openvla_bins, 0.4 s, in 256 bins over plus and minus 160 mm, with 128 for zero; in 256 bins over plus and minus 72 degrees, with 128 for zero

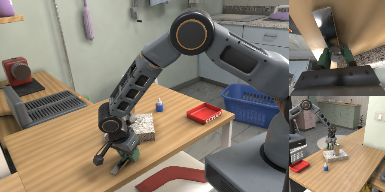R -50 200 843, 27 72 64, -82 -17 54, 37. Camera 546, -8 -91 -42

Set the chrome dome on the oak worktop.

128 128 128 128 128 128 148
